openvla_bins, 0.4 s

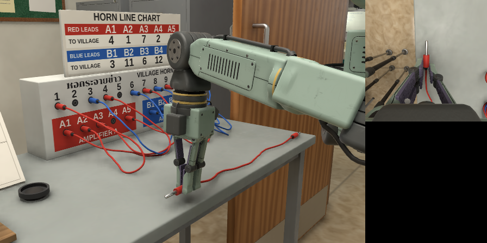R 8 114 704, -3 98 21, -77 -16 62, 12. Base. Camera 324, -1 -97 -25

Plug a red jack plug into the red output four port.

111 88 169 119 184 134 1 128 128 128
